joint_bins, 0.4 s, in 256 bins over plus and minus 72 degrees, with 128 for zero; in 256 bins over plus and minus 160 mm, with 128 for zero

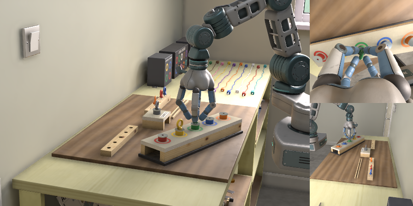R joints 57 -94 13 110 0 56 -151, 433 74 116, 0 0 -100, -99 -14 0, 22, tips 0 -21 157, 21 0 158, 0 20 158, -22 0 158. Torso joints 568. Base. Camera 112 1625 614, 27 -92 -28, -96 -29 3

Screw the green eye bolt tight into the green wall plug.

127 129 127 129 128 128 169 12 128 133 128 130 128 128 128 122 128 126 128 128 128 128 128 128
